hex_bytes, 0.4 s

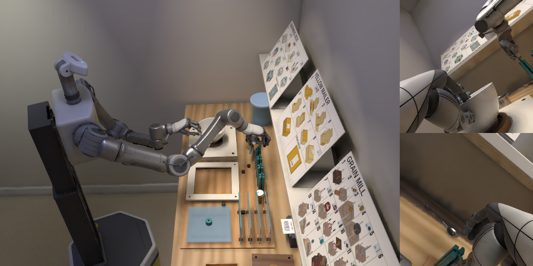R 216 1259 1443, 13 99 -1, 99 -13 -3, 44, tips 14 21 134, 26 81 135, 7 81 135, -11 43 71. L -90 1324 1641, 78 62 11, -60 78 -16, 1, tips 17 -43 133, 26 -62 135, 4 -59 135, -11 -47 60. Base. Camera 1432, -4 63 78, 100 6 0

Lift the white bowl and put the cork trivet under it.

8008008008008008009398008008008008008008008008008008008008027FD805800800800F407FC86A81C7FF7B88037FA7B6814800800800800800800
